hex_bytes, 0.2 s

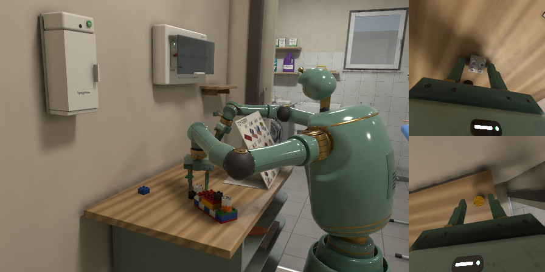R 77 387 1755, -36 91 19, 48 1 88, 49. L -13 437 1166, 0 100 0, 99 0 -16, 52. Base. Camera 1276, 0 20 98, 100 -2 0

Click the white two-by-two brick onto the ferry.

8008008008008008008D38037FA7FE7FF7F7801E4F800800800
